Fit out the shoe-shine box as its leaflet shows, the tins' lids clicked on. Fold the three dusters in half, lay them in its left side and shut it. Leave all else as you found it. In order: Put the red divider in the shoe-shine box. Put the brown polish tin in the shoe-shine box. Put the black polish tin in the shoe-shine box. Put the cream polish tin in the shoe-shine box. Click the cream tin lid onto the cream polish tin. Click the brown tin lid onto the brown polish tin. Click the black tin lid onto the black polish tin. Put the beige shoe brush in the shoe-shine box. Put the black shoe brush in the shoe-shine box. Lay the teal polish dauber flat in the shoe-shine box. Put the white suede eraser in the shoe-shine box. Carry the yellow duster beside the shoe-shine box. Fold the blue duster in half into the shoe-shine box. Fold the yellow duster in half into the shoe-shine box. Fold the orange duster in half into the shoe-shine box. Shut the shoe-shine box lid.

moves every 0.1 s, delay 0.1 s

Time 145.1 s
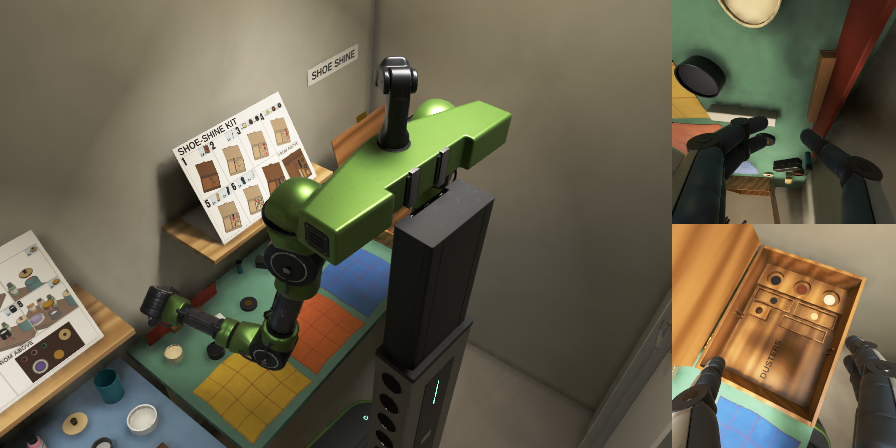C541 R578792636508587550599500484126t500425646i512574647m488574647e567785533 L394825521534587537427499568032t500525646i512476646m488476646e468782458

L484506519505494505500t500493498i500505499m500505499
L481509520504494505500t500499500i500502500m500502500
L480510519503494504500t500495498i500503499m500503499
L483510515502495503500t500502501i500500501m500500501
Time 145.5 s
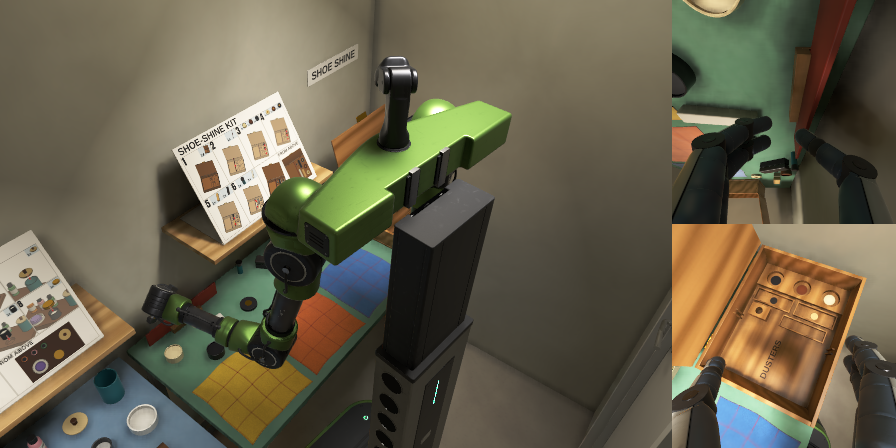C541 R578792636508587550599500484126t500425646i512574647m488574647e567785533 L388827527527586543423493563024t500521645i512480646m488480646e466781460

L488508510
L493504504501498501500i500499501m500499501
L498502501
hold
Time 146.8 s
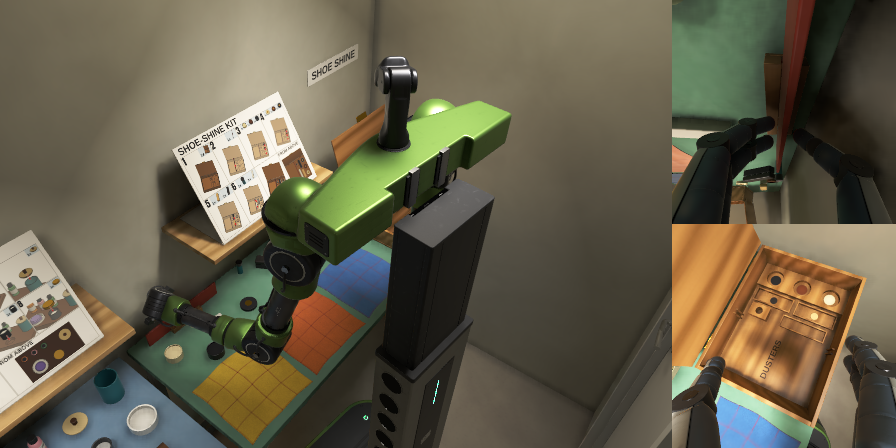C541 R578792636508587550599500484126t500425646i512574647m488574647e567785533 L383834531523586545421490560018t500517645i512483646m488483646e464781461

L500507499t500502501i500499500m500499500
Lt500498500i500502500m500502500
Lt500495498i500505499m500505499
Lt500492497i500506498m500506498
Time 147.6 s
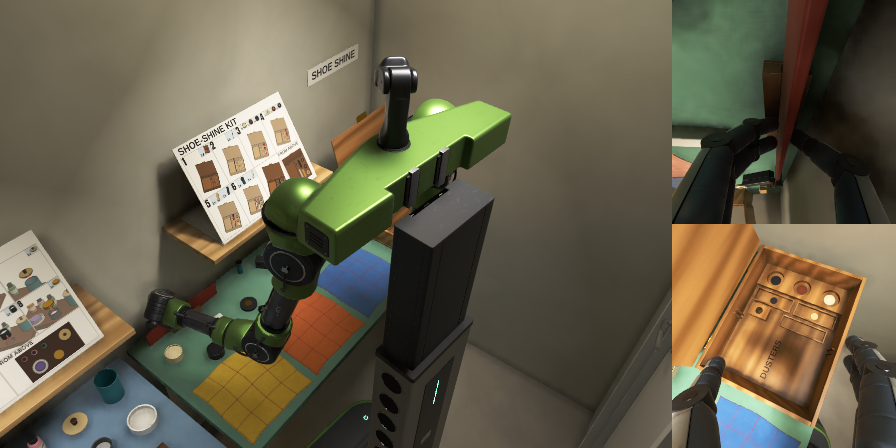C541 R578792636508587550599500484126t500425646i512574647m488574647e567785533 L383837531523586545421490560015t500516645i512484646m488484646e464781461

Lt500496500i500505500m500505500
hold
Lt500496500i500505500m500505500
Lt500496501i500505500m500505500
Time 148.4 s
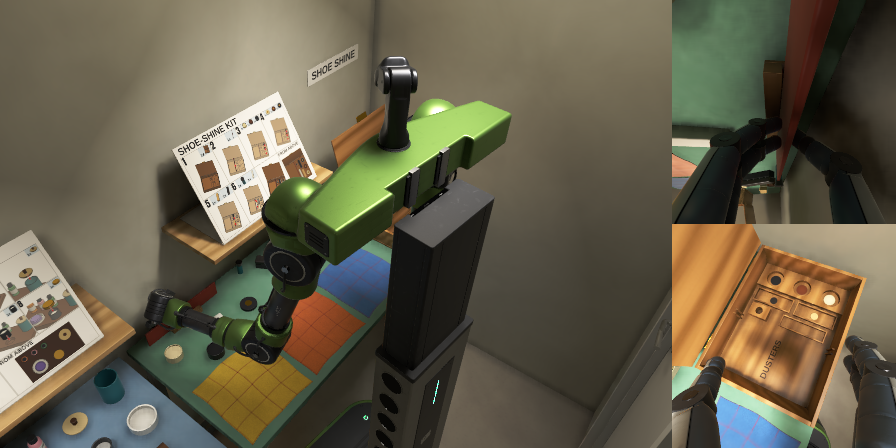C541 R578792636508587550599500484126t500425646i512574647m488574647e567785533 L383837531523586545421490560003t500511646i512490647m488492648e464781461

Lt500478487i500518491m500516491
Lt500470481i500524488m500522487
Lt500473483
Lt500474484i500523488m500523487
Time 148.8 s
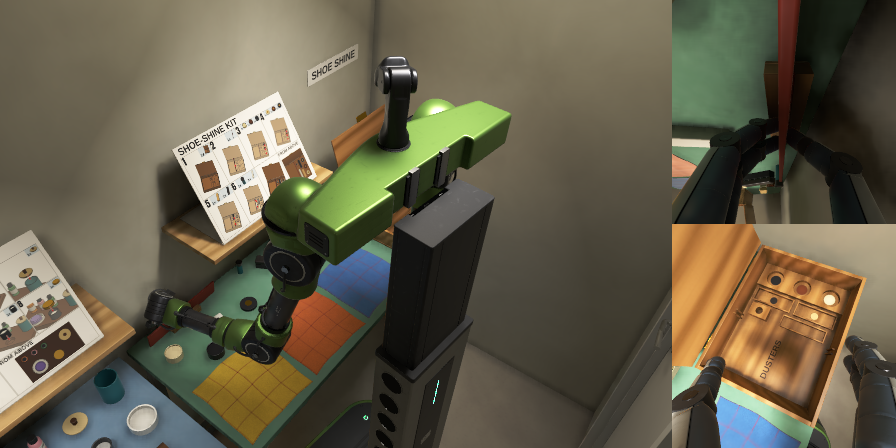C541 R577792636508587550599500484126t500425646i512574647m488574647e567785533 L383837531523586545421490560000t500508644i512491646m488492647e464781461

hold
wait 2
L501497499
L501494499
L501491499
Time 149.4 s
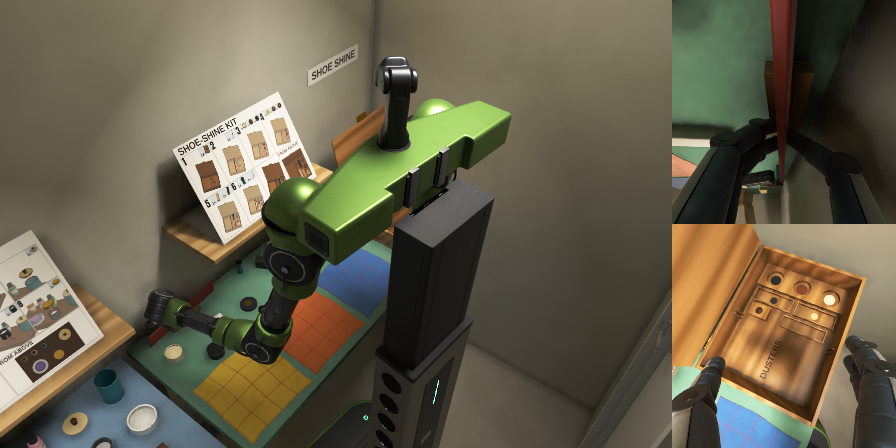C541 R577792636508587550599500484126t500425646i512574647m488574647e567785533 L383836531523586545421490560000t500508644i512491646m488492646e464781461

L501488499
L501487499
L501486499500500499500
L501489499
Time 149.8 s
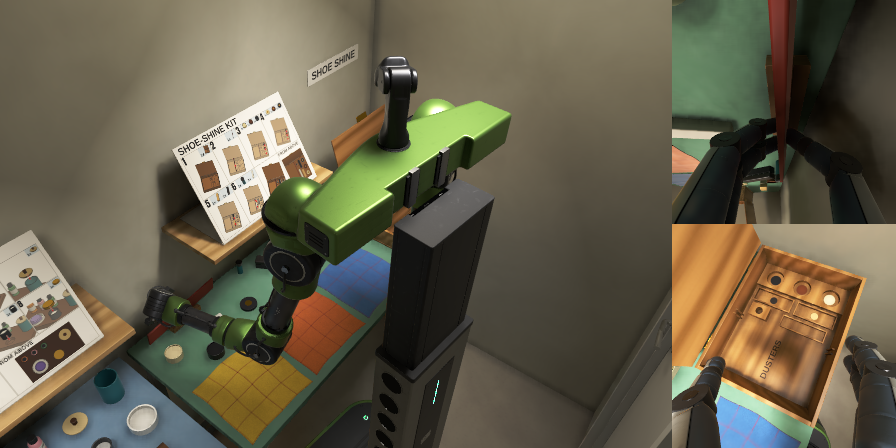C541 R578792636508587550599500484126t500425646i512574647m488574647e567785533 L384832531523586545421490560000t500508644i512491646m488492646e464781461

L501491499
hold
L501497499t500475485m500524486
hold
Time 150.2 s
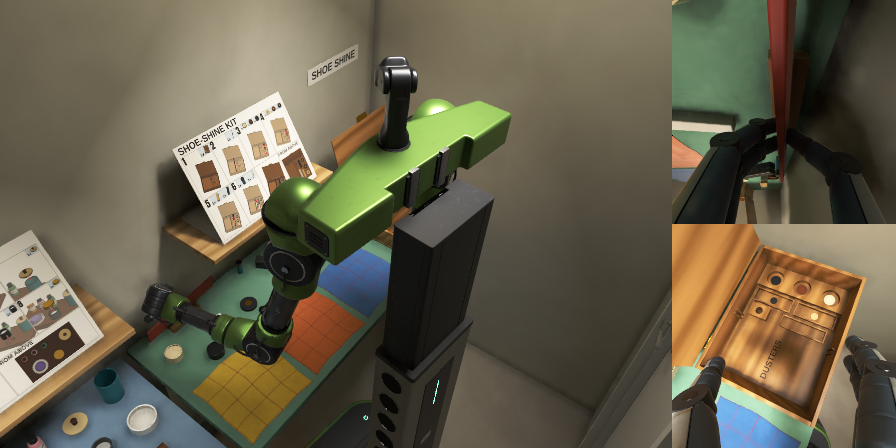C541 R577792636508587550599500484126t500425646i512574647m488574647e567785533 L384830531524586545420491560000t500508644i512491646m488492646e464781461

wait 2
R499500497499500500500 L508498492
R497501495 L517497485500502501500
R494502493498501501500 L529495476500504501500
R492502491497502501500 L537493471500506501500
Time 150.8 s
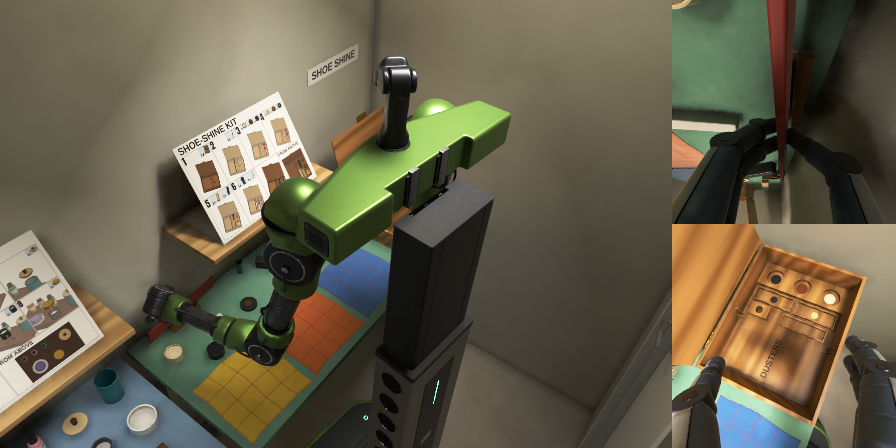C541 R577793635508587549599500484126t500425646i512574647m488574647e567785532 L387830528524586545421490561000t500508644i512491646m488492646e469782459

R491502490496502501500 L543493469500508500500
R490502489496502501500 L546493469500510500500
R490503489496502501500 L548493472500511500500
R490503489496502501500 L549493474500513500500
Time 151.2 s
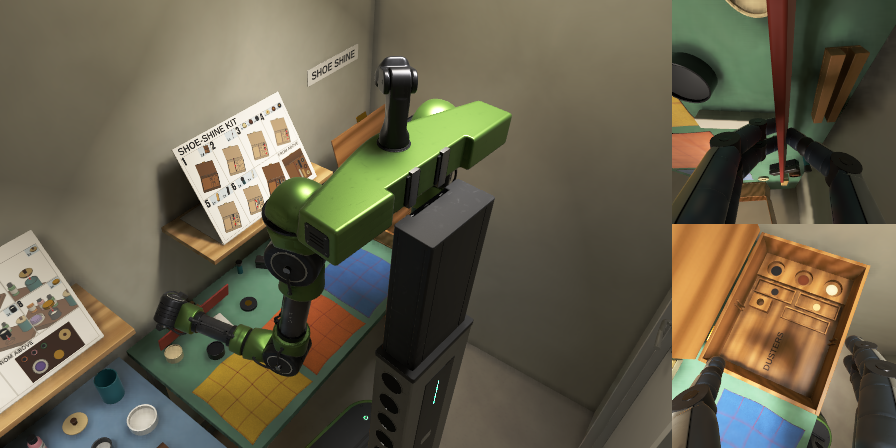C541 R574794632508589545598500482126t500425646i512574647m488574647e566785530 L401827518527587542427490568000t500508644i512491646m488492646e482785453

R490503490496502501500 L550493477500514499500
R490503490496502501500 L551493480500515499500
R490503490496502501500 L551493483500515499500t500476486i500524487
R490503489497502501500 L550493486500516499500
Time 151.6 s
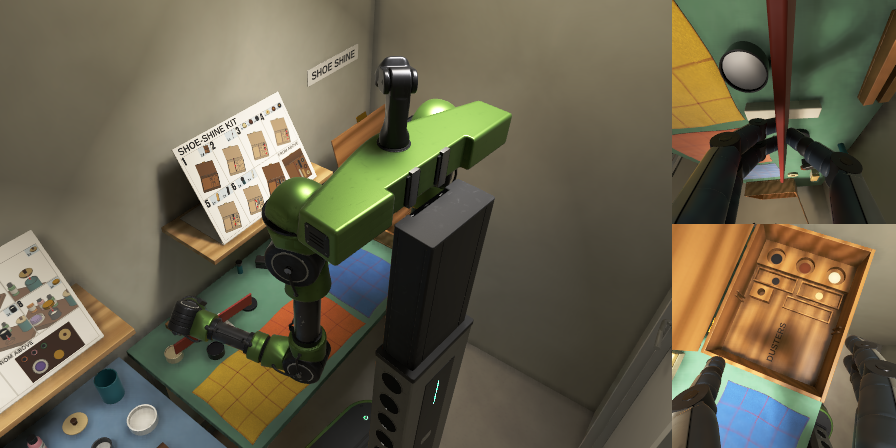C541 R570795629508591540598500479126t500425646i512574647m488574647e566785528 L418825510533587537439490578000t500508644i512491646m488492646e494785449

R490503489497501501500 L548493490500516499500
R491503489496501501500 L546493494500517499500
R490503490496502501500 L545493498500517500500
R491503490496502502500 L544494501500516500500
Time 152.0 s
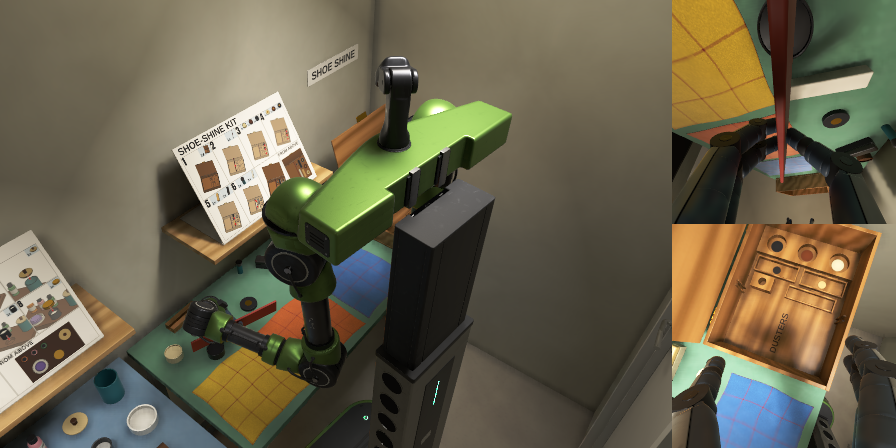C541 R566796625508593536598500478126t500425646i512574647m488574647e565785526 L435823507540587530454490588000t500508644i512491646m488492646e502784446

R490503490496502502500 L544494504500516499500
R490503489496502501500 L544494507501516499500
R490503489496502501500 L544494509501516499500
R490503489497502501500 L544494512501516500500
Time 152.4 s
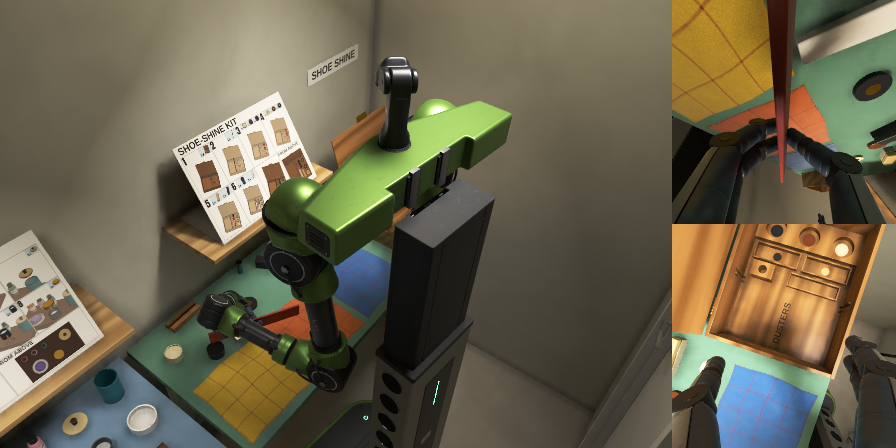C541 R563798622508595532597501475126t500425646i512574647m488574647e565785524 L450821509545587522472490596000t500508644i512491646m488492646e507783441

R490503489497502501500 L544495514500516499500
R490503489497502501500 L544495516500516499500
R490503490496501501500 L544495517500516499500
R490503490496501501500 L544494518500516500500
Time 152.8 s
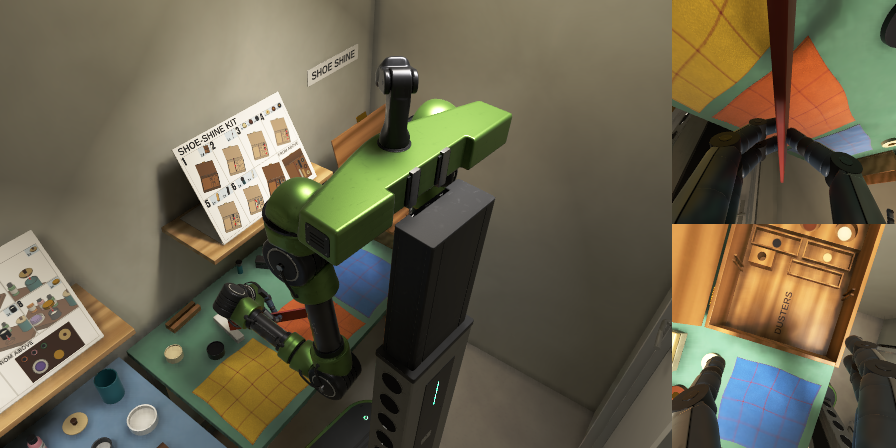C541 R559799618507596528596501473126t500425646i512574647m488574647e565784521 L465820514548587513491491599000t500508644i512491646m488492646e507782436

R491503490496502501500 L544494520500516500500
R491503489496502501500 L544494521501516500500
R490503489496502502500 L544495522501516499500
R490503489496502502500 L543495523501516499500t500476487m500525485
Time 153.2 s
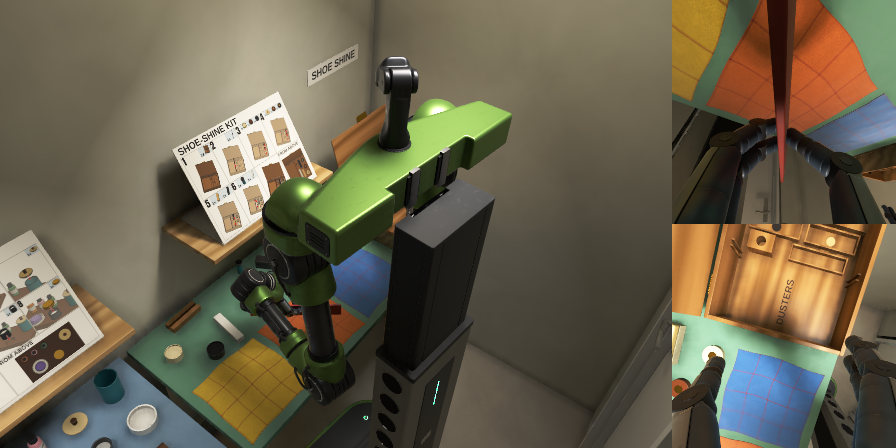C541 R556800615507597523596500471126t500425646i512574647m488574647e565784520 L480818521549587503510491599000t500508644i512491646m488492646e501783434

R490503490496502501500 L543495525500516499500
R490503490496502501500 L542495526500515499500
R490503490 L542495527500515499500
R490503489497501501500 L541495527501515499500
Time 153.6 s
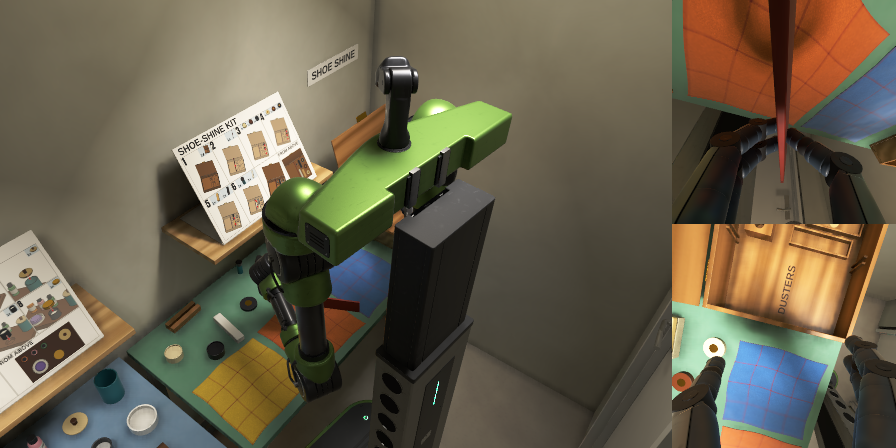C541 R553801611506598518595500469126t500425646i512574647m488574647e566784518 L494816529549587493528491595000t500509644i512492646m488492646e494784439

R491502490497502501500 L539495526501515499500
R492502491497502501500 L535495524501513499500
R494502492497501501500 L528496520500511500500
R495502494498501501500 L521497515500508500500
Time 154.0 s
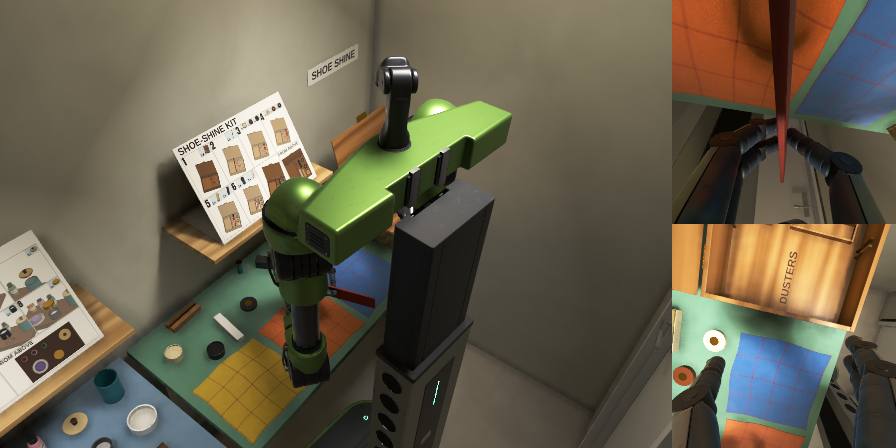C541 R549802608505599515594500467126t500425646i512574647m488574647e567784516 L507815538548586485544491589000t500509644i512492646m488492646e490785449

L513498508
hold
R500499498
L500499499
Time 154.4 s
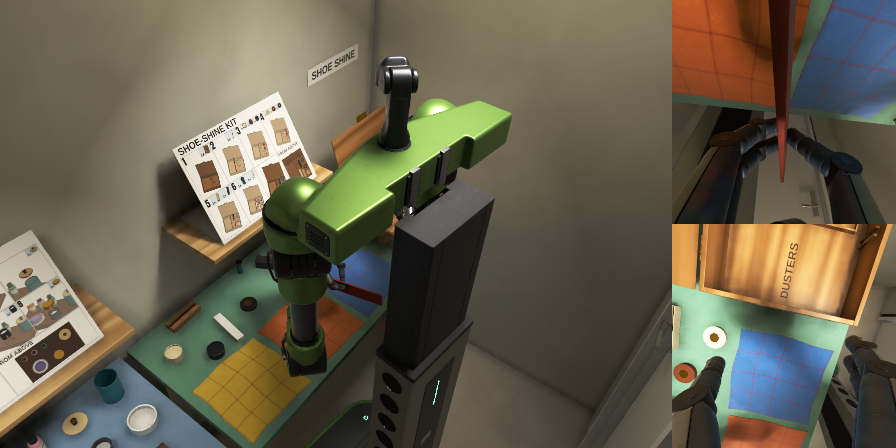C541 R548803608505599513594500466126t500425646i512574647m488574647e567784516 L511815541547587482549491587000t500509644i512492646m488492646e489785452

hold
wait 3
R501499498
hold
hold
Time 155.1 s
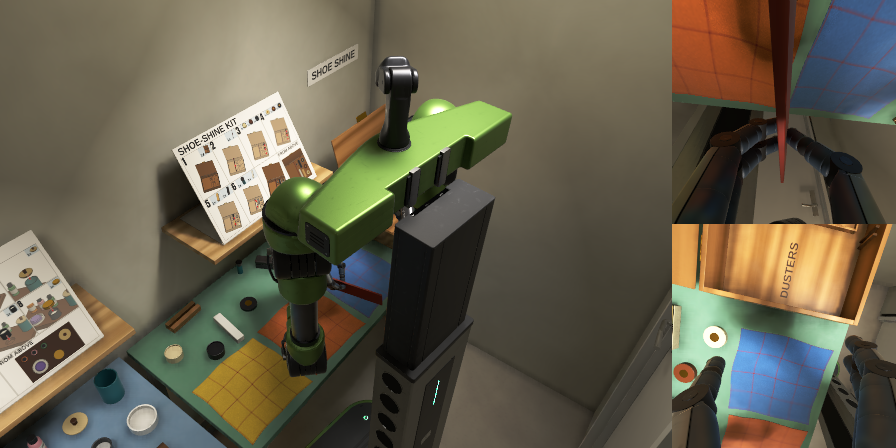C541 R548803607505599513594500466126t500425646i512574647m488574647e567784516 L511815541547586482549491587000t500509644i512492646m488492646e489785452

hold
R501500499
B501495500
B503486500
Lt500477488 B505475500
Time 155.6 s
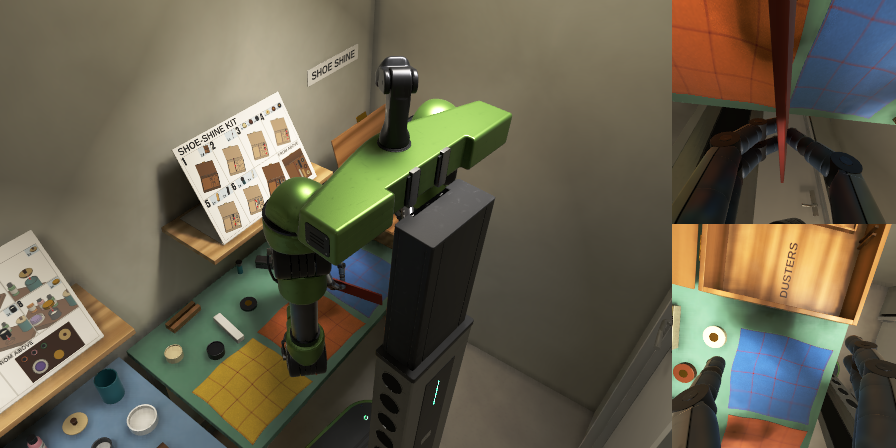C541 R549803608505599513594500466126t500425646i512574647m488574647e568784517 L511815542547586483549491587000t500509644i512492646m488492646e490785454

B507465500
B509455500
B511448500
B512442499
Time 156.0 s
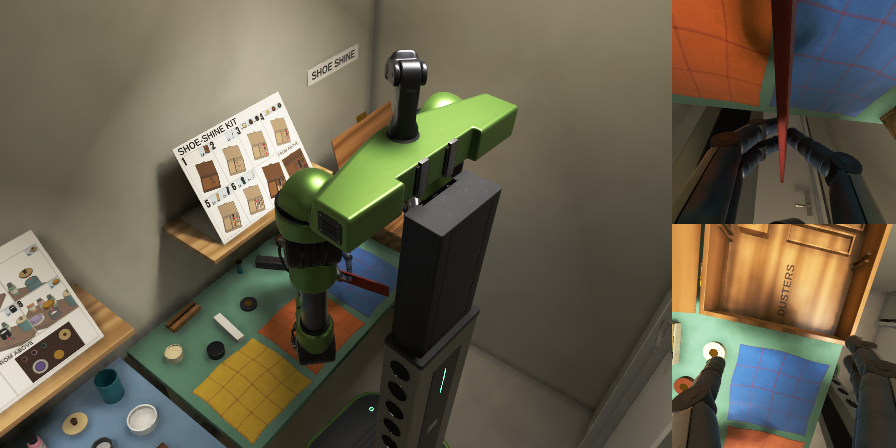C541 R558803621505599513594500466126t500425646i512574647m488574647e577784532 L520815555547586483549491587000t500509644i512492646m488493646e500785469

B513438499
B514435500
B514434500
B513435500
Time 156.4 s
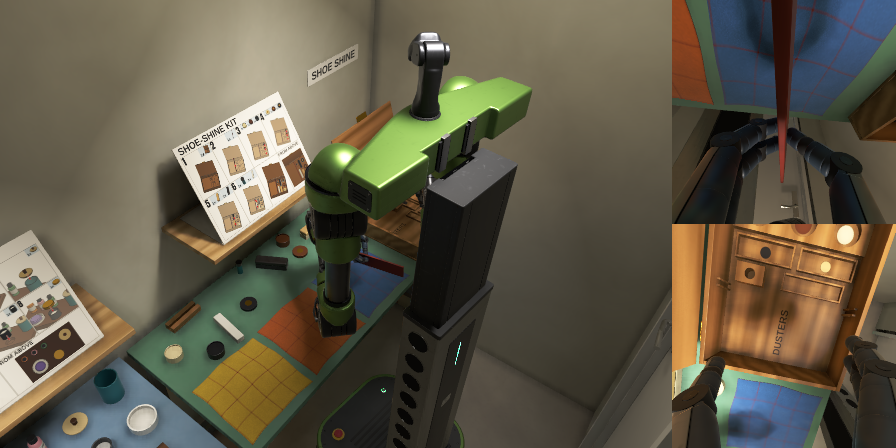C541 R572803644505599513594500466126t500425646i512574647m488574647e592784555 L534815578547586482549491587000t500509644i512492646m488493646e514785492

B512438499
B512442500
B511448500
B509456500
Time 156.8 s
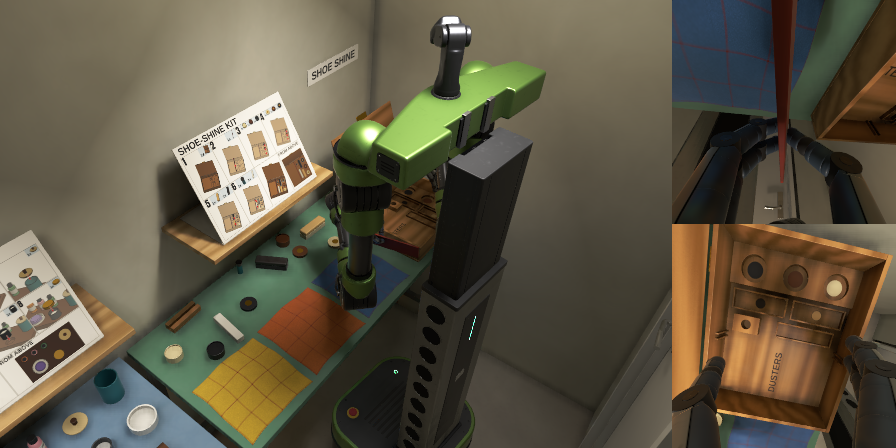C541 R586803666505599513594500466126t500425646i512574647m488574647e605784576 L548815600547587482549491587000t500509644i512492646m488493646e527785512

B507465499
B505475500
B503485500
hold
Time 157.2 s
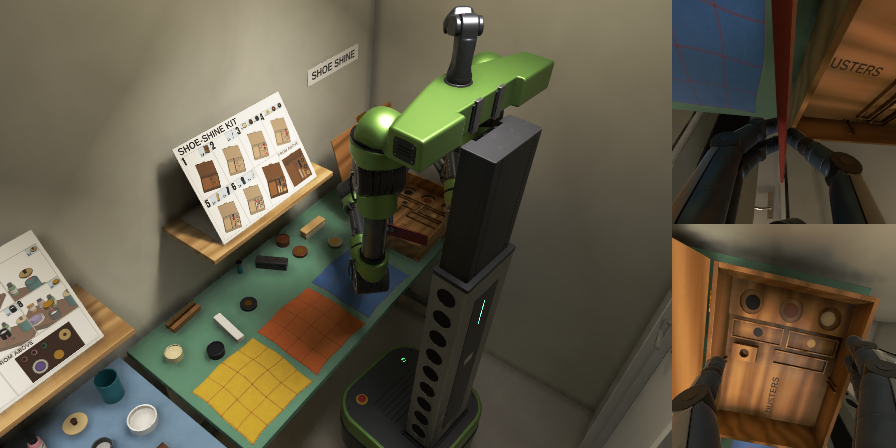C541 R593803677505599513594500466126t500425646i512574647m488574647e611784585 L556815611547586482549491587000t500509644i512492646m488493646e533785522

hold
hold
R500499499
hold
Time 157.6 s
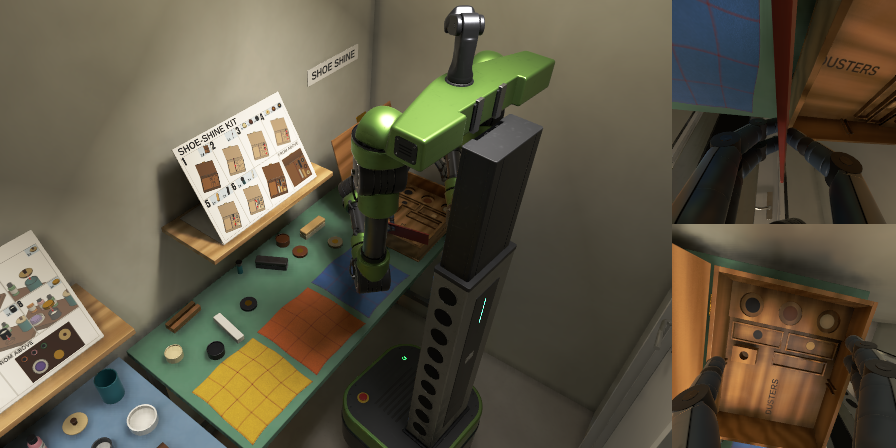C541 R593803677505599513594500466126t500425646i512574647m488574647e611784585 L556815611547586482549491587000t500509644i512492646m488493646e533785522

Li500524486m500526484
hold
hold
hold
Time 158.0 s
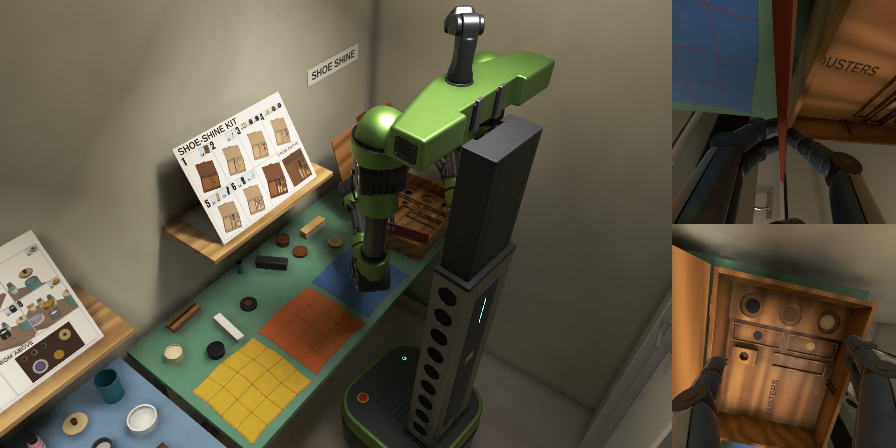C541 R594803678505599513594500466126t500425646i512574647m488574647e611784586 L556815612547586482549491587000t500509644i512492646m488493646e534785522

R501498500499501500500 L504499506500501500500
R502496502 L509500516
R503495506497502501500 L516500529499502501500
R504493508497503502500 L520501538499503501500
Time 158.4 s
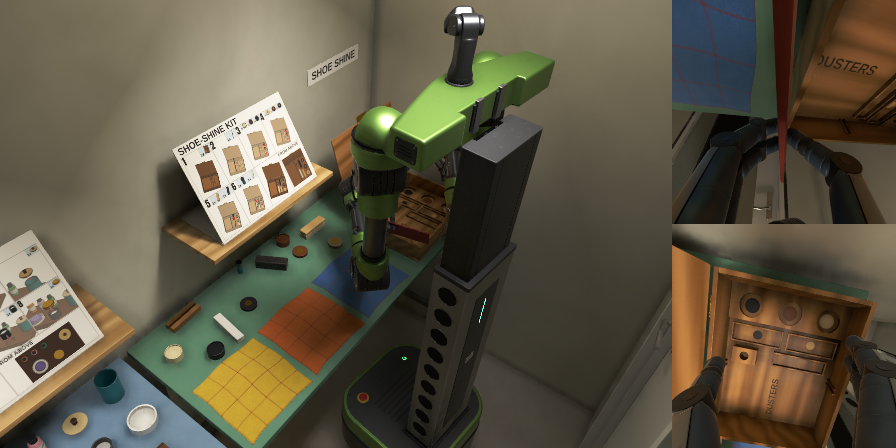C541 R594802678505599512594500465126t500425646i512574647m488574647e611784588 L557815614547586482550491586000t500509644i512492646m488493646e533785527

R504493509496503502500 L523501543499504501500
R504492509496503502500 L523501544499504500500
R504492509496503502500 L523500544499504500500
R505492508496504502500 L524500543500503500500
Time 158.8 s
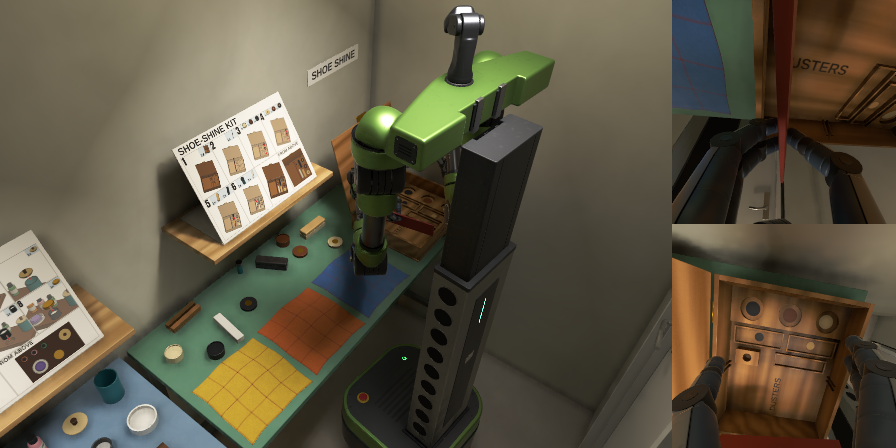C541 R595800681503600507593500462126t500425646i512574647m488574647e611785595 L565815629545586478554493584000t500509644i512492646m488493646e533782544

R504492508496504502500 L524500543500503501500
R504492508496504502500 L523501542500503501500
R504492508496503502500 L522500541500504501500
R504493507496503502500 L519500537
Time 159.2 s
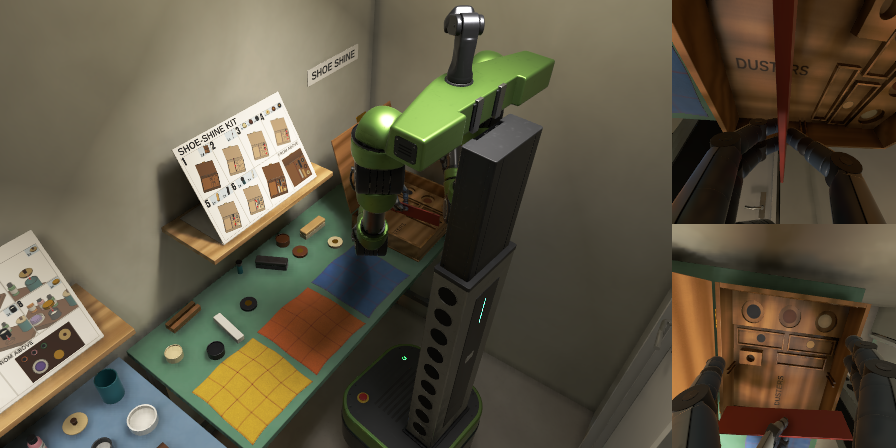C541 R596798684501600502591500458126t500425646i512574647m488574647e611785601 L573816644544586475558495582000t500509644i512492646m488493646e535776560

R503494505 L516499530500502500500
R502495503498502501500 L512499521500502500500
L507499512
hold
